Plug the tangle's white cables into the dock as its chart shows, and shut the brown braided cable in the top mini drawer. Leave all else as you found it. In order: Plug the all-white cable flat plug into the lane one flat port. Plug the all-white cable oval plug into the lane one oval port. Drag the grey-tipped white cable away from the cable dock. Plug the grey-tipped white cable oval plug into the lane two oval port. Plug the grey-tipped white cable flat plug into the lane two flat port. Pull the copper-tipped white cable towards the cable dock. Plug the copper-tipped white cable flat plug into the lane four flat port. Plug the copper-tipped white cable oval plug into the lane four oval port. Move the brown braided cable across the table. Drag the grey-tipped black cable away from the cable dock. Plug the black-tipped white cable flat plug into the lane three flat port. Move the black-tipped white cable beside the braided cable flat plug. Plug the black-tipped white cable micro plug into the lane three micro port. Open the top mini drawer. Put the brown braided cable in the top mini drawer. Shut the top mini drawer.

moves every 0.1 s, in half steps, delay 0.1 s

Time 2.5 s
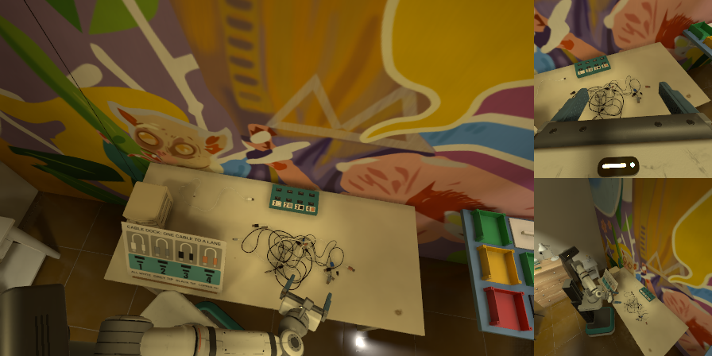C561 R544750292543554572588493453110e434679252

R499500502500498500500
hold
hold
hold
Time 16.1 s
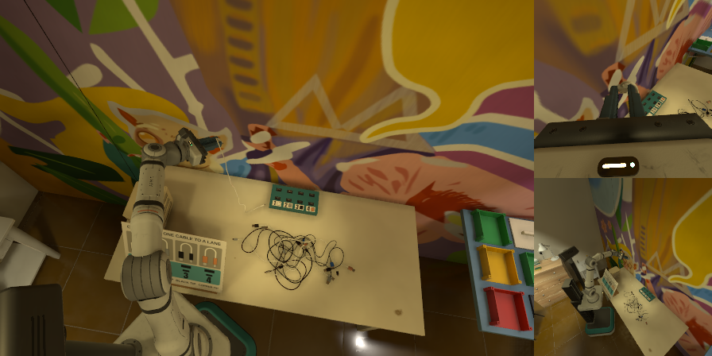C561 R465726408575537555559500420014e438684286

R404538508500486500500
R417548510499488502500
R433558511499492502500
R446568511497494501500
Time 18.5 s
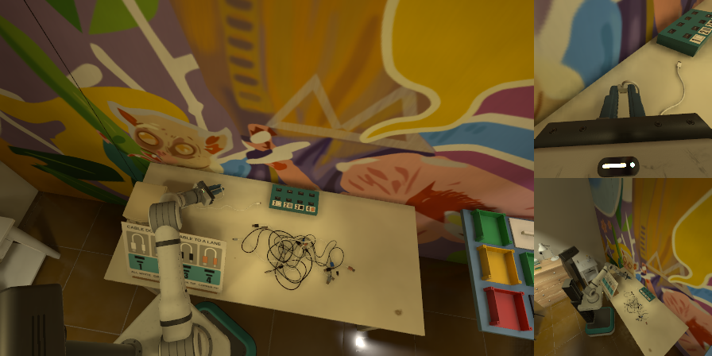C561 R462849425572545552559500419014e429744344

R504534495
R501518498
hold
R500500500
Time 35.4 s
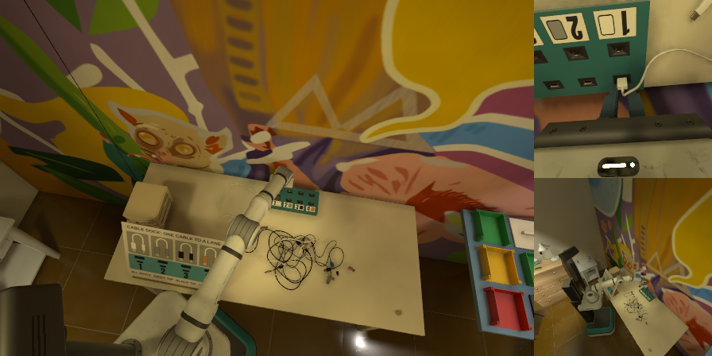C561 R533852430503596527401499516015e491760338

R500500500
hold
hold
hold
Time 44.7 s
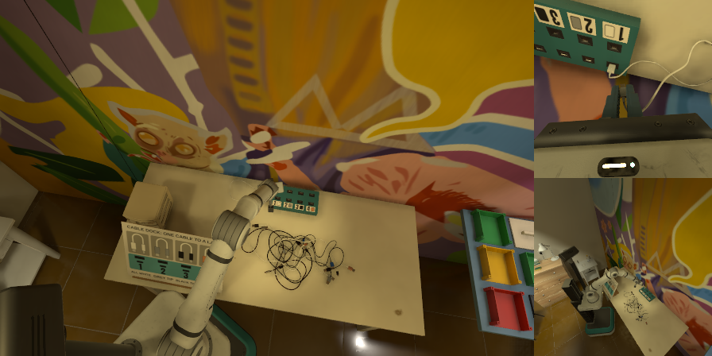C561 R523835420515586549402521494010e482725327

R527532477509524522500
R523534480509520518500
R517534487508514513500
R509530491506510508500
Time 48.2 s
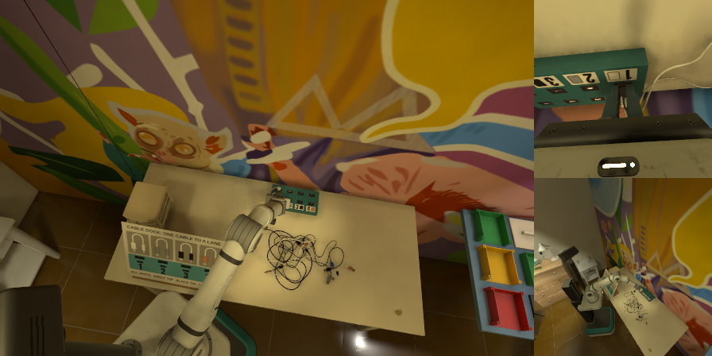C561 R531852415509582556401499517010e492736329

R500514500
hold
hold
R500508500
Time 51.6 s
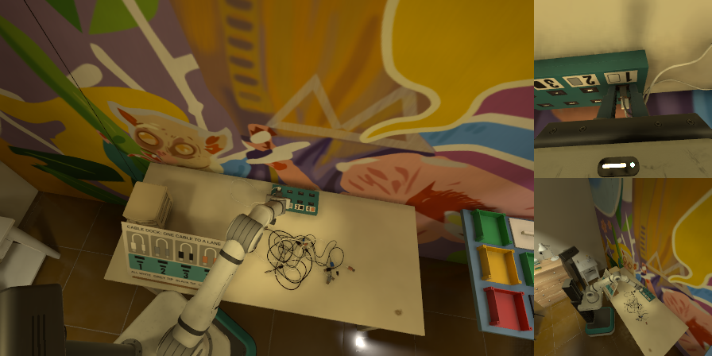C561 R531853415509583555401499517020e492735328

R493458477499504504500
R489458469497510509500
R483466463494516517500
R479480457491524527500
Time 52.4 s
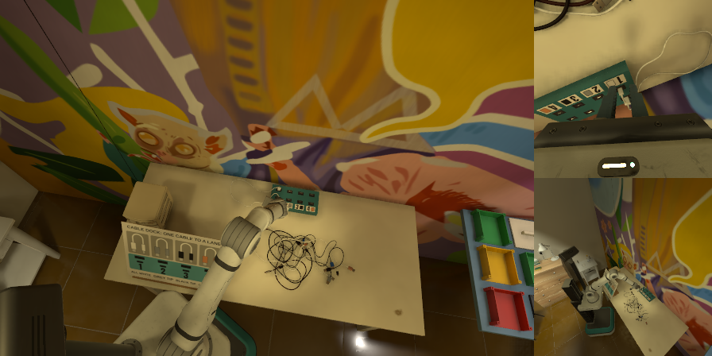C561 R524842400499588547412477542020e490721320

R464502444487542546500
R462502443485542546500
R462502443485542546500
R463502446485542544500
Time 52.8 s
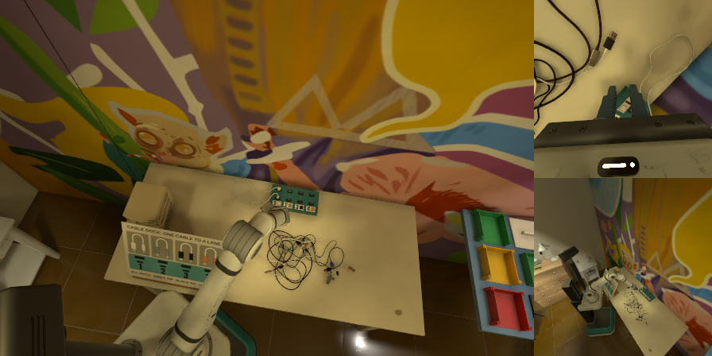C561 R516843388482590540442458570020e492718316

R463500446485542544500
R463500447487542546500
R463500447487542546500
R465500446485542546500
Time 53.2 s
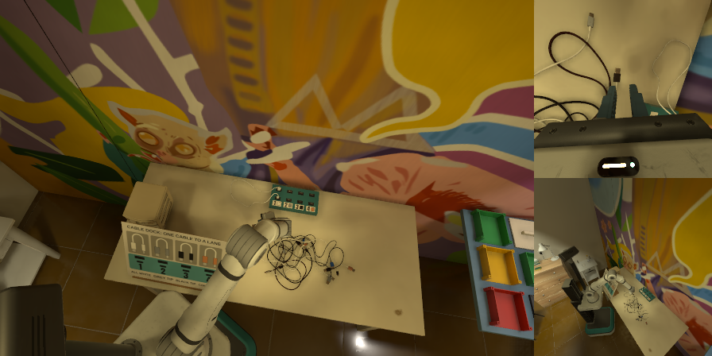C561 R508843376465585539483453587020e495716312

R465500448485542546500
R466502451487540546500
R470506456487540546500
R477516467485542544500
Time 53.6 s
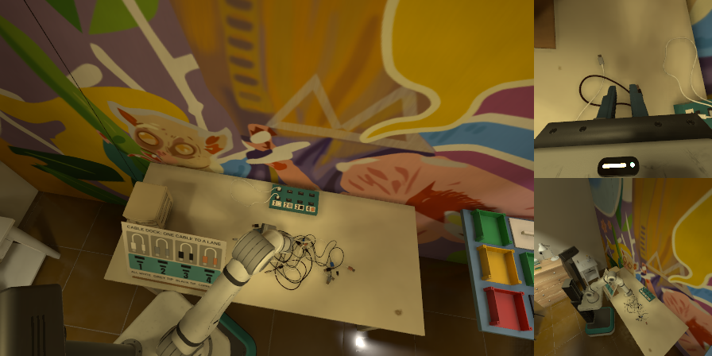C561 R501843365450575544526465590020e500716308

R482528477485542544500
R489536488487536540500
R495536496491530533500
R497528501494522523500
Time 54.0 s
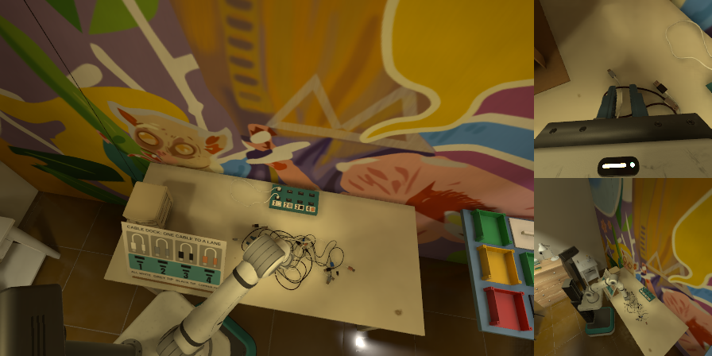C561 R497848359442563553560489579020e507724307

R499518502495514515500
R502508501497508508500
R500502500
hold
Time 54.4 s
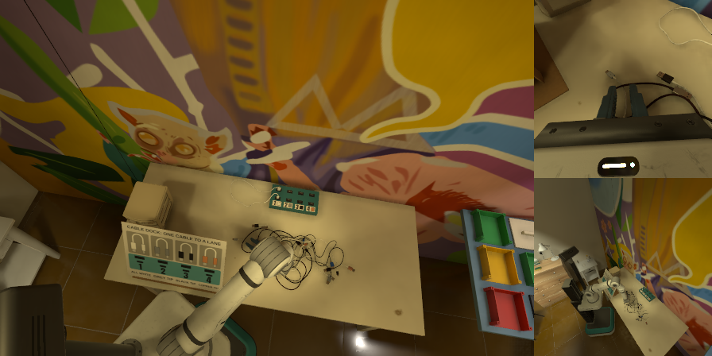C561 R497853360441557557570500571020e511730308

hold
R500508500
R501516503
R501526504
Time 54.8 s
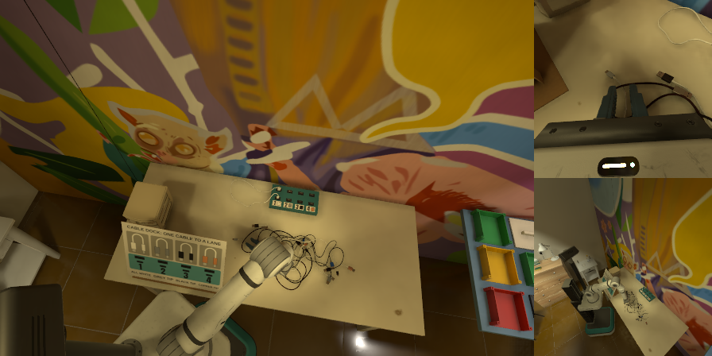C561 R497853359442557558570500571020e511730309

R499532504
R499526504
R501516503
R500508500
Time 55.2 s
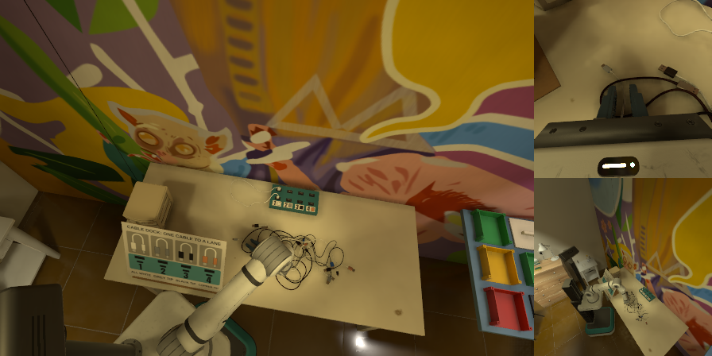C561 R497859360441557558570500571020e513735311

hold
hold
hold
R500502500
R500506500
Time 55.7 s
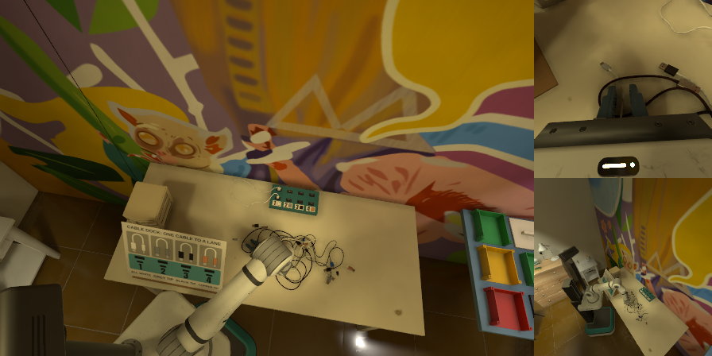C561 R497860361442557558570500571020e513736311

R500508500
R500508500
R500510500
R500500500
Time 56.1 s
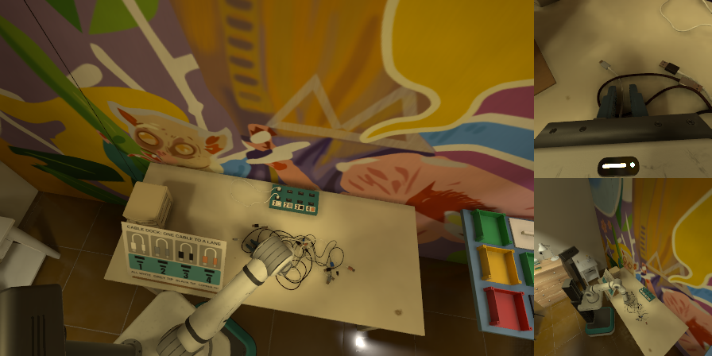C561 R497862361441557558570500571020e514738312

hold
hold
hold
R500500500500500500497
hold
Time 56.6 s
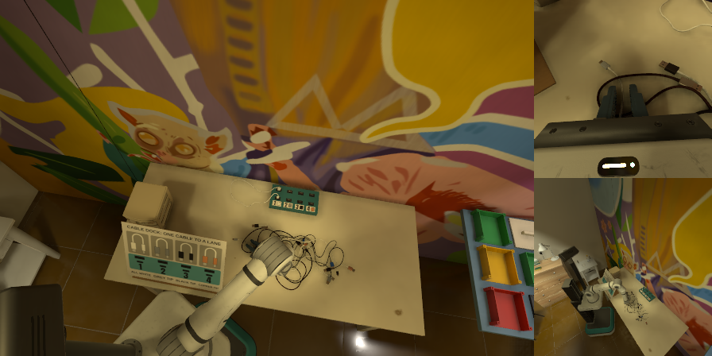C561 R497862361442557558570500571020e514738312

R500500500500500500482
hold
R499502497
hold
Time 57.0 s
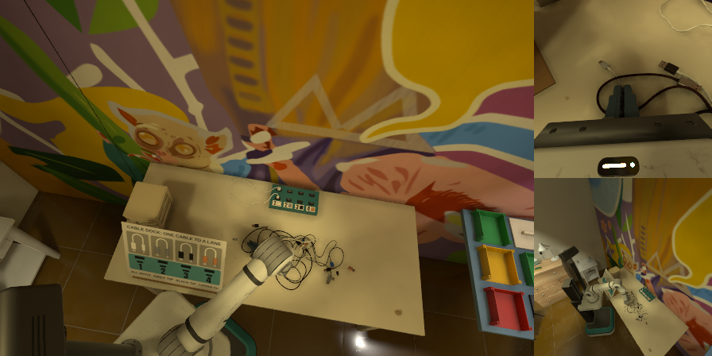C561 R497862361442557558570500571002e514738312

hold
hold
hold
R500502500498500499513
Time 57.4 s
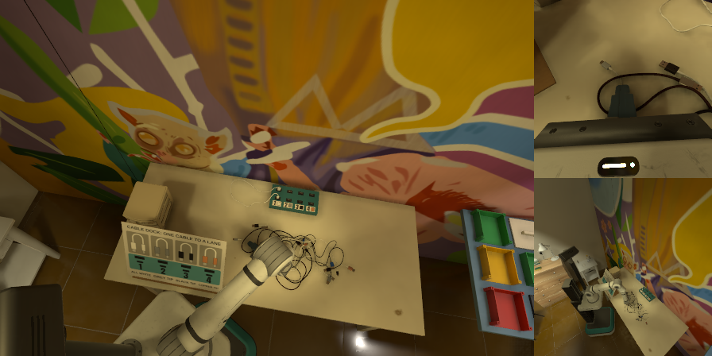C561 R497862360441557558570500571000e514738311

R500500500
hold
hold
hold
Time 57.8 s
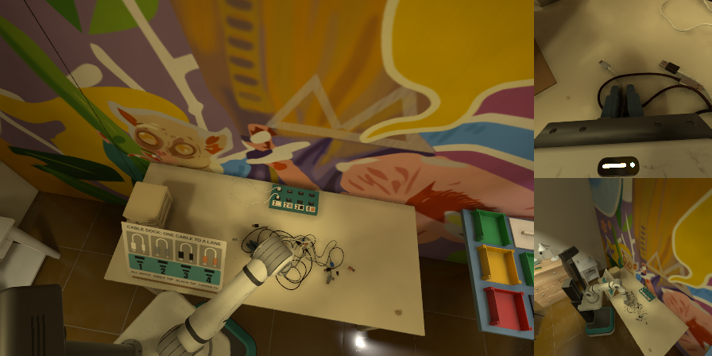C561 R497862360441557558570500571013e514738311

hold
hold
R500502500
R500504500
hold
R500506500
hold
hold
R500504500498500499487
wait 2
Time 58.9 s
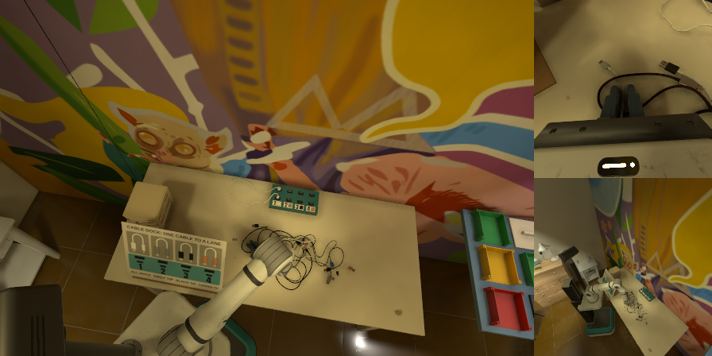C561 R497862360441557558570500571013e514738311

hold
hold
hold
hold
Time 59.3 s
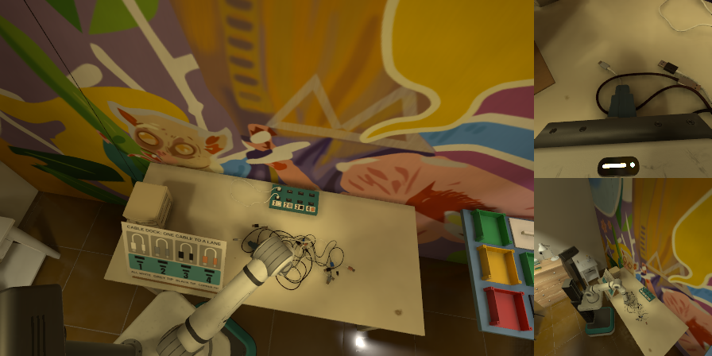C561 R497862361442557558570500571000e514738311

hold
R499496496
R501488490
R509478484
R513474479
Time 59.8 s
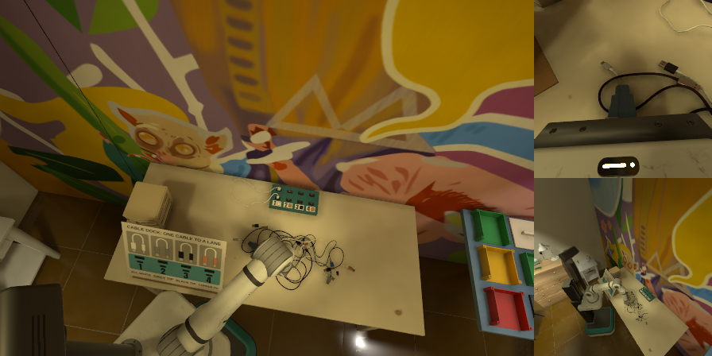C561 R497860359442557558570500571000e514737311

R513478481
R507486485
R504492493
hold
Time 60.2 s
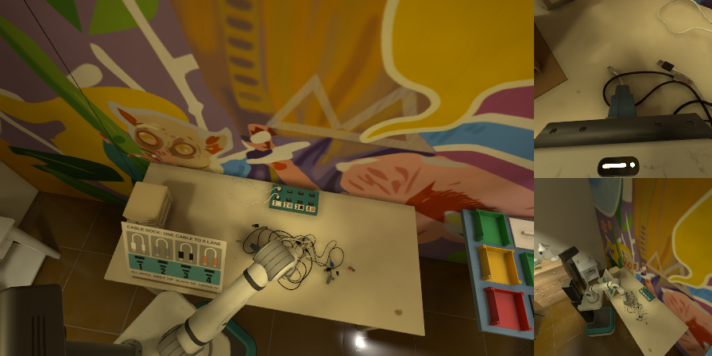C561 R500856356442557558570500571000e515733307

hold
hold
R504496493
R511492485
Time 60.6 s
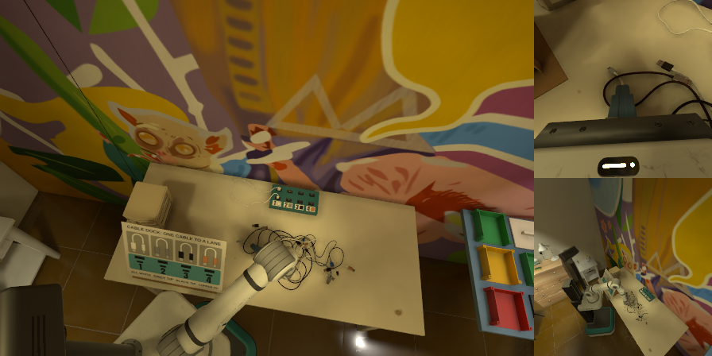C561 R500856356442557557570500571000e515732306

R523484474
R530476466
R528466459
R525462456
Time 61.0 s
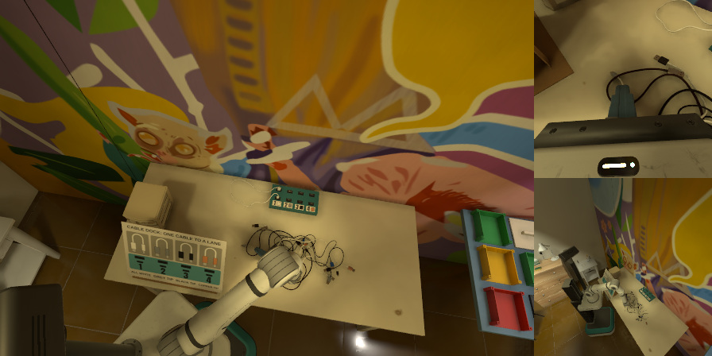C561 R505852349442557557570500571000e517730301

R519460456
R511462460
R506470470
R502482482
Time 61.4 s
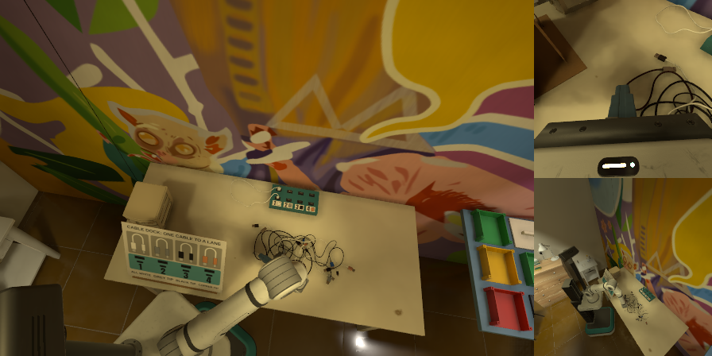C561 R509843340442557558570500571000e517722292

R501492492
hold
hold
hold
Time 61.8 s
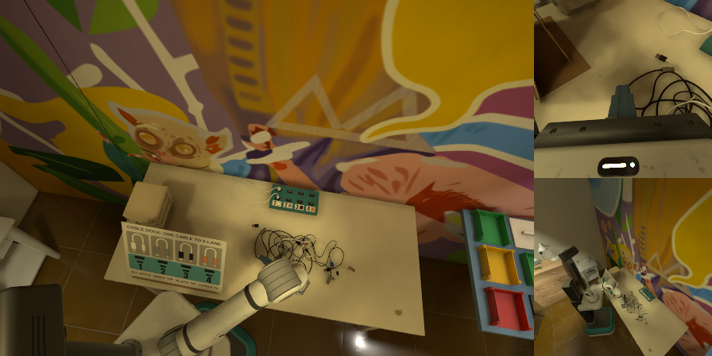C561 R509842339442557557570500571000e516720290

hold
hold
R496504501
R489512501
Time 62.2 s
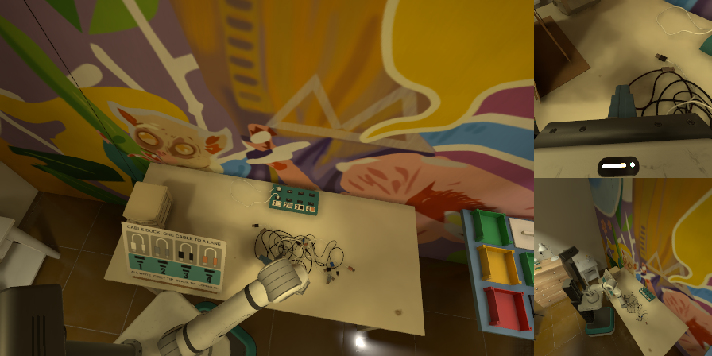C561 R509842339442557557570500571000e516720290

R480522502
R472526501
R464528501
R460528501
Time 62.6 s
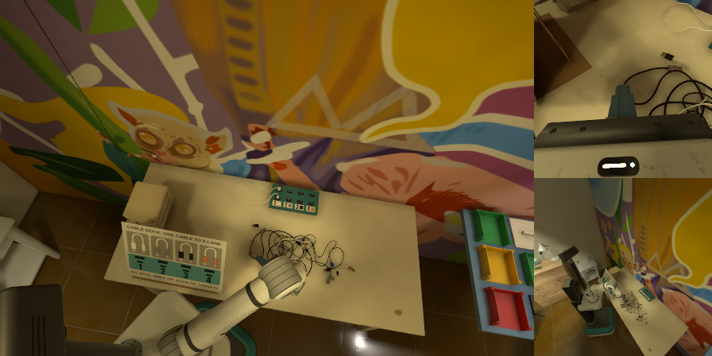C561 R505847339442557557570500571000e517723292

R461526502
R464524501
R472518501
R481512500
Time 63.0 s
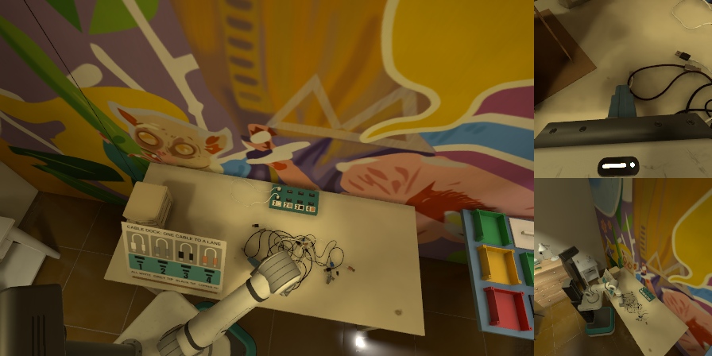C561 R496852339442557557570500571000e517726297

hold
hold
hold
hold
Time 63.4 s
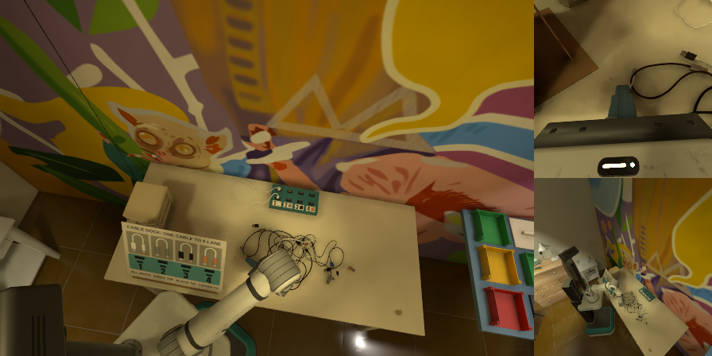C561 R495853339442557557570500571000e517727298

R500500500
hold
hold
hold
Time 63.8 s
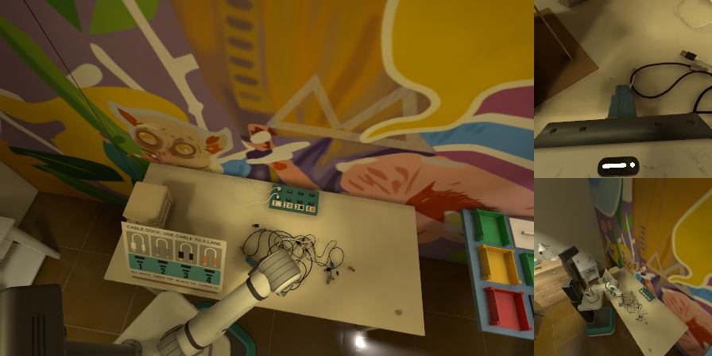C561 R495854339442557557570500571000e517727298

hold
hold
hold
hold
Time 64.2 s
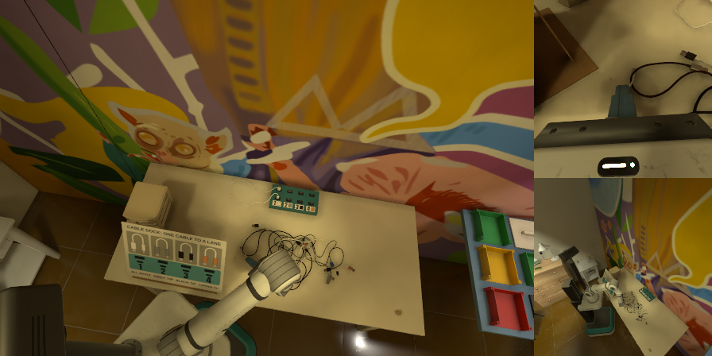C561 R495854339442557557570500571000e517727298

hold
hold
hold
hold
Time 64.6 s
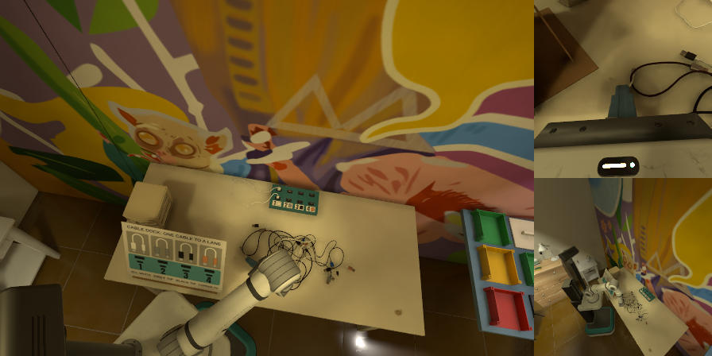C561 R495854339442557557570500571000e517727298

hold
hold
hold
hold
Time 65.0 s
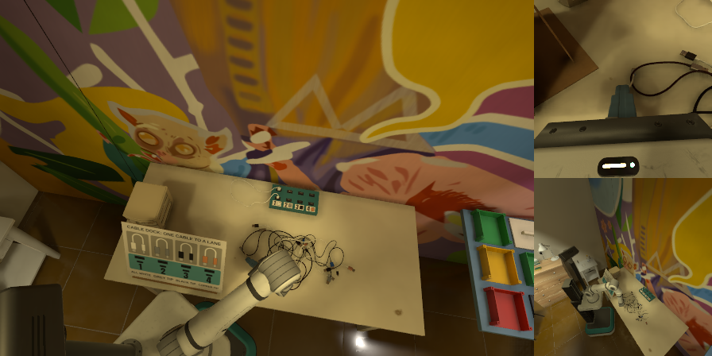C561 R495854339442557557570500571000e517727298

hold
hold
hold
hold
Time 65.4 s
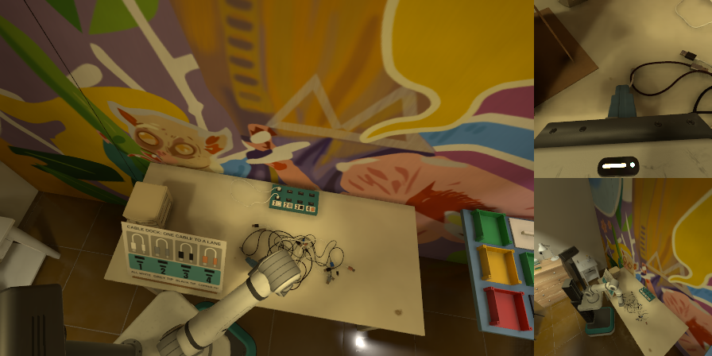C561 R495854339442557557570500571000e517727298

hold
hold
hold
hold
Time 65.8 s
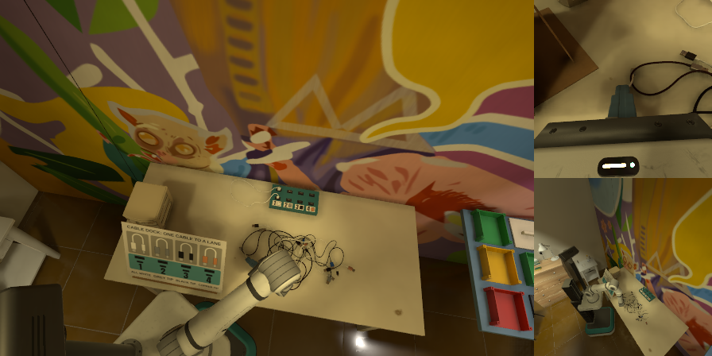C561 R495854339442557557570500571000e517727298

hold
hold
hold
hold
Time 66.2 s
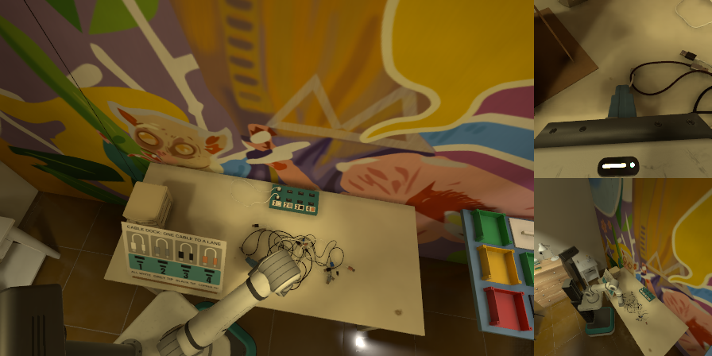C561 R495854339442557557570500571000e517727298

hold
hold
hold
hold
hold
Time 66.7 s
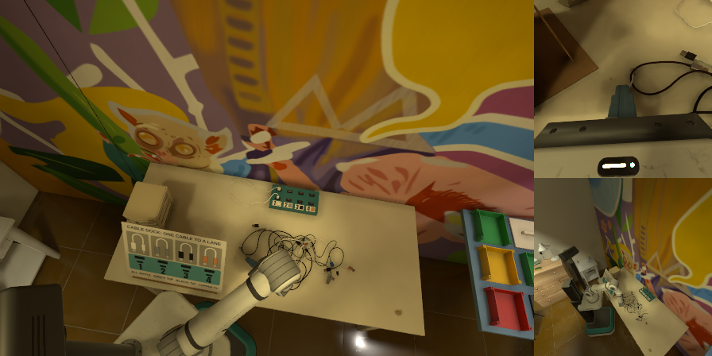C561 R495854339442557557570500571000e517727298

hold
hold
hold
hold
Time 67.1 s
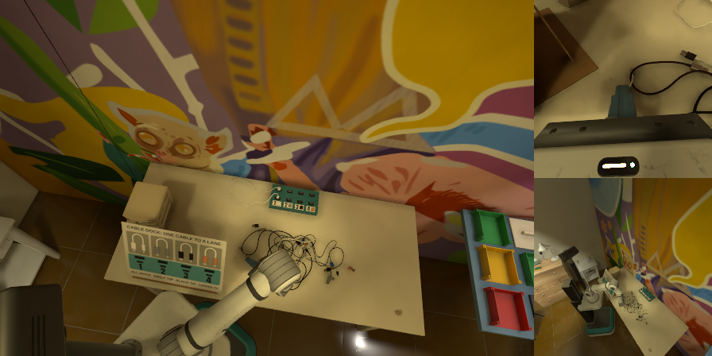C561 R495854339442557557570500571000e517727298

R507500504
R516502508
R532502513
R543504516
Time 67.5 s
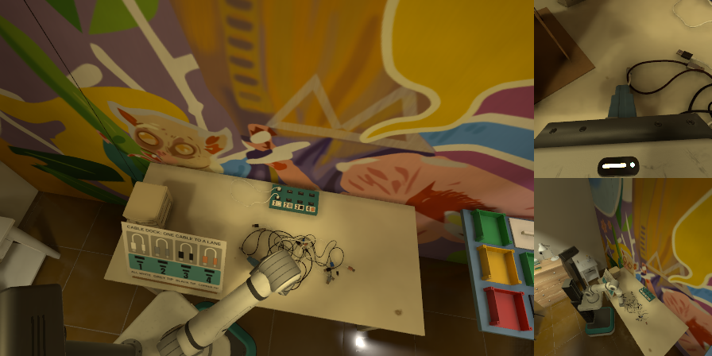C561 R497854341442557557570500571000e518728298

R550504521
R551500519
R546488515
R537476510
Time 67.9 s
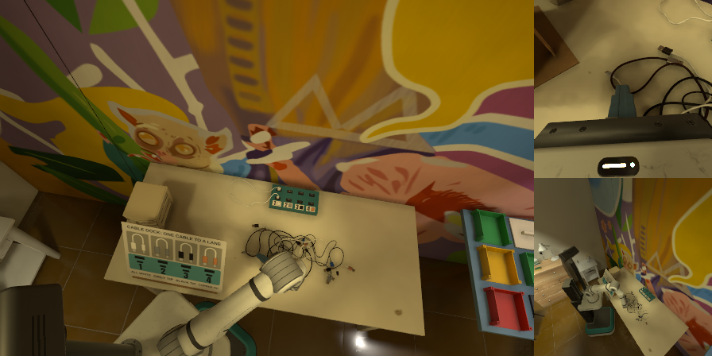C561 R508854345441557557570500571000e520730298

R514462503
R489448494
R470444488
R465448484
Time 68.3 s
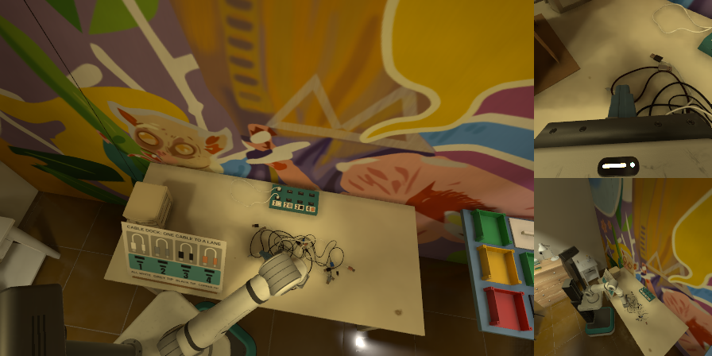C561 R509845345442558557570500571000e517725295

R471462486
R480476491
R489490496
hold
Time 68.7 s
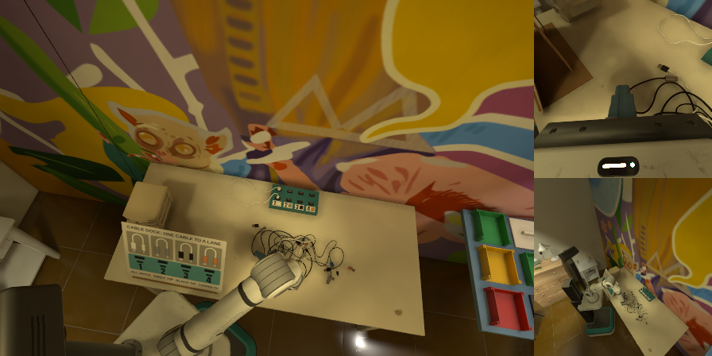C561 R504838342442558557570500571000e512716292

hold
hold
R500498500500492500500
R500498500500482500500
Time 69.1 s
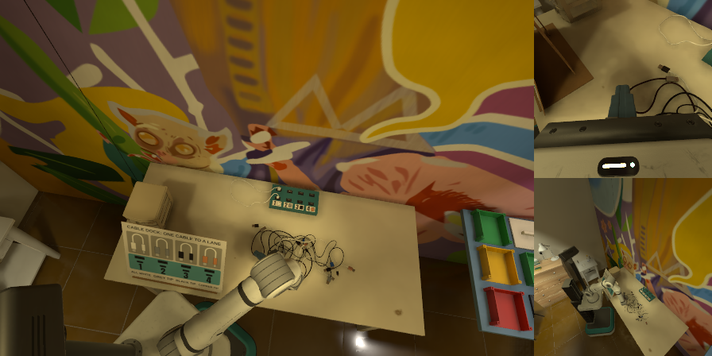C561 R504838342441557557570500572000e511716292

R500500500500468500500
R499502497500456500500
R501500498500448500500
R501500498502444501500
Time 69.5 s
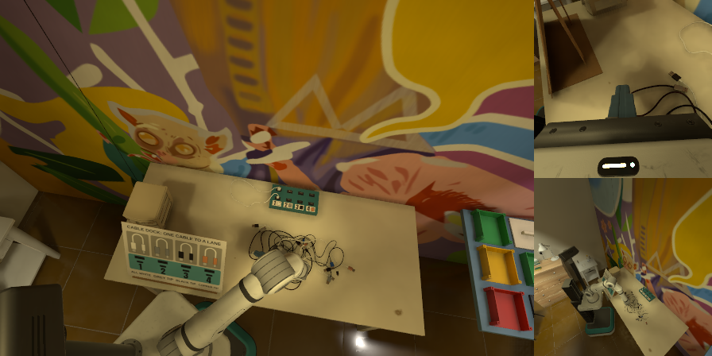C561 R503838342428558539548500588000e512719296

R501500496502442501500
R503500497500442500500
R503500497500442500500
R501500496500442500500
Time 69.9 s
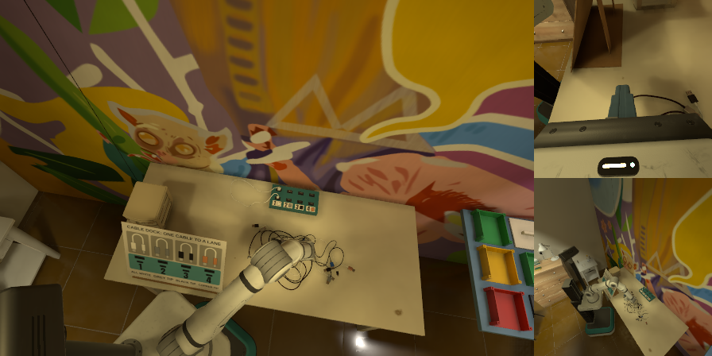C561 R504837341418557506507500600000e512726304

R501500496500442500500
R501498498500442500500
R503500499500444500500
R503500497500450500500
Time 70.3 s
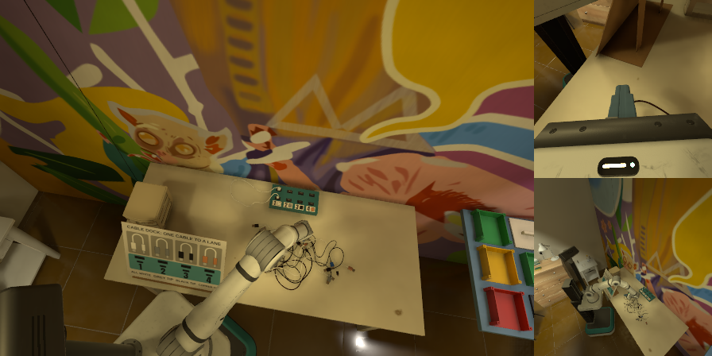C561 R504837341424557470464500593000e508732314

R503500499500464500500
R503500499500478500500
R501500498500488500500
hold
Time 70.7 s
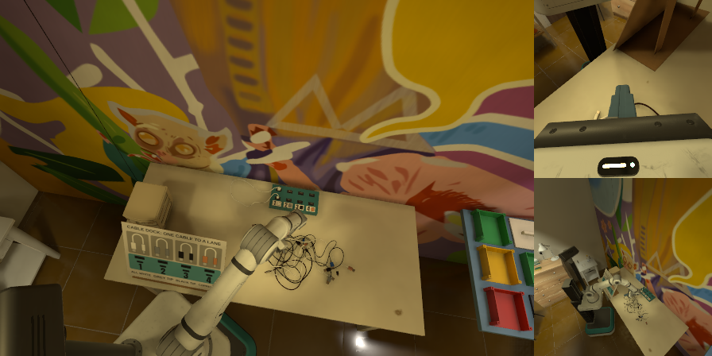C561 R505838341433557453442500582000e504735320

hold
hold
hold
hold
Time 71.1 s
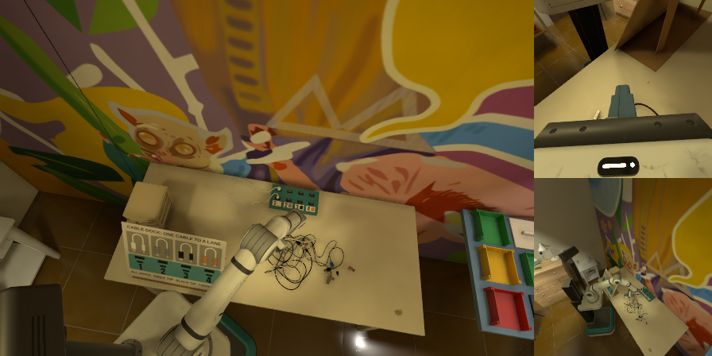C561 R505838340433557452442500581000e503735320

hold
hold
hold
R497500497500510500500
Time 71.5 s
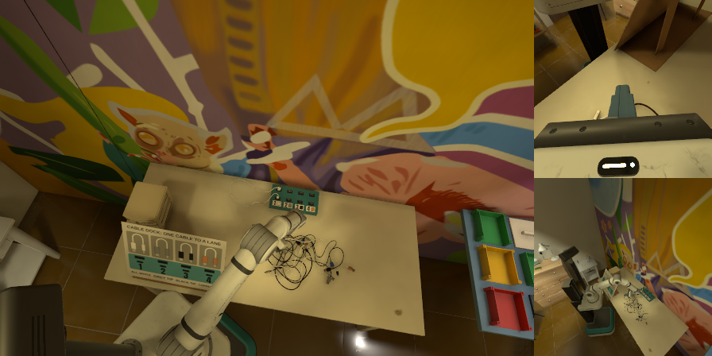C561 R505838340433557452442500581000e503735320

R493498496500520500500
R488498492500534500500
R483498488500548500500
R482498485500558500500
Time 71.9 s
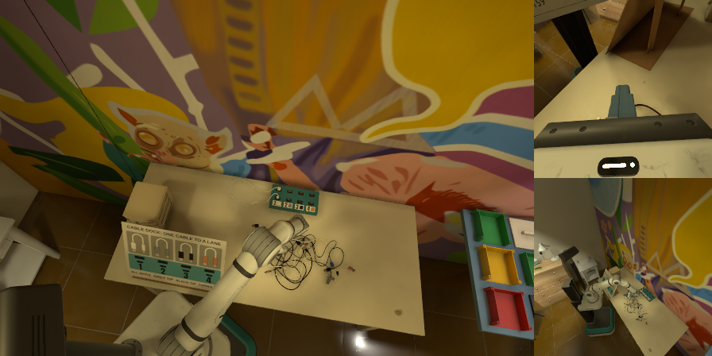C561 R503838339426557466458500591000e505733317

R482498485500560500500
R483500488500560500500
R483502488500562500500
R485506489500562500500
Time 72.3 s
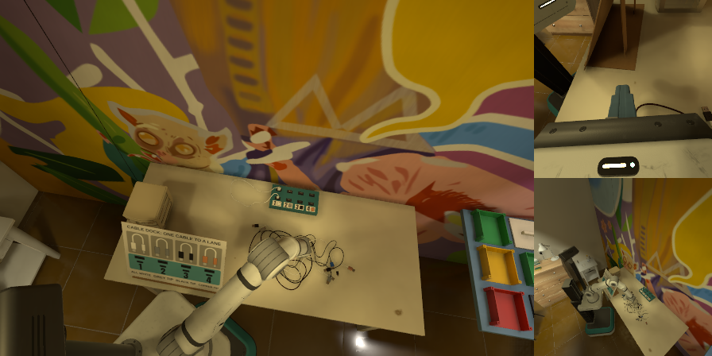C561 R499838336418557502503500600000e510725306

R487512489500562500500
R488514492500562500500
R491516491500560500500
R495520490500552500500
